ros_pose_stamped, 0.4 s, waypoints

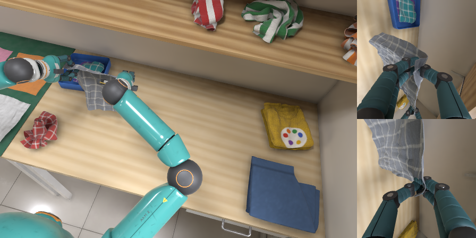R 662 -115 1128, 72 18 -67, 68 4 73, 0, tips 0 -1 144, 12 3 147, -12 4 148. L 657 102 1135, 74 -12 -66, 67 3 74, 0, tips 0 4 145, 12 -2 146, -12 -3 147. Base. Camera 111 -402 1842, 53 8 -84, 25 -97 6
right_pose: {position: {x: 0.6619, y: -0.1151, z: 1.1284}, orientation: {x: 0.607, y: 0.684, z: 0.333, w: 0.230}}
right_gripper: {position: 0.0000}
right_thumb: {thumb_x: 0.0000, thumb_y: -0.0006, thumb_z: 0.1442}
right_index: {index_x: 0.0115, index_y: 0.0029, index_z: 0.1472}
right_middle: {middle_x: -0.0115, middle_y: 0.0039, middle_z: 0.1475}
left_pose: {position: {x: 0.6573, y: 0.1016, z: 1.1354}, orientation: {x: 0.652, y: 0.637, z: 0.245, w: 0.329}}
left_gripper: {position: 0.0000}
left_thumb: {thumb_x: 0.0000, thumb_y: 0.0042, thumb_z: 0.1446}
left_index: {index_x: 0.0115, index_y: -0.0019, index_z: 0.1459}
left_middle: {middle_x: -0.0115, middle_y: -0.0025, middle_z: 0.1469}
base: {forward: 0.0000, left: 0.0000, turn_left: 0.000}

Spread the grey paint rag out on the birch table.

right_pose: {position: {x: 0.6720, y: -0.1147, z: 1.1234}, orientation: {x: 0.606, y: 0.685, z: 0.333, w: 0.230}}
right_thumb: {thumb_x: 0.0000, thumb_y: 0.0260, thumb_z: 0.1246}
right_index: {index_x: 0.0115, index_y: -0.0212, index_z: 0.1317}
right_middle: {middle_x: -0.0115, middle_y: -0.0213, middle_z: 0.1326}
left_pose: {position: {x: 0.6673, y: 0.1021, z: 1.1304}, orientation: {x: 0.652, y: 0.637, z: 0.245, w: 0.329}}
left_gripper: {position: 0.0001}
left_thumb: {thumb_x: 0.0000, thumb_y: -0.0236, thumb_z: 0.1258}
left_index: {index_x: 0.0115, index_y: 0.0204, index_z: 0.1328}
left_middle: {middle_x: -0.0115, middle_y: 0.0216, middle_z: 0.1323}
base: {forward: 0.0009, left: 0.0001, turn_left: 0.000}
